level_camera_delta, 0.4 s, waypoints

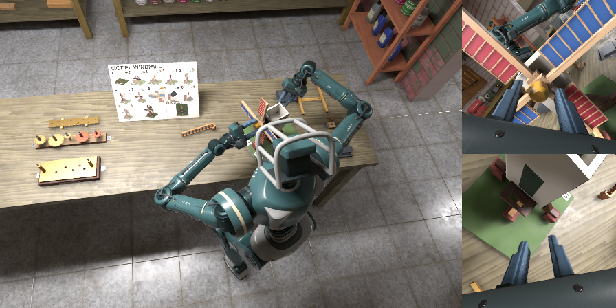R 350 1264 958, -36 90 -24, -93 -35 9, 28. L 201 1224 787, 84 -1 55, 30 85 -44, 46. Base. Camera 1472, 6 88 46, 100 -7 0

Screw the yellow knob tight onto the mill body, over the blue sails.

R500500500 L500500500426501450500
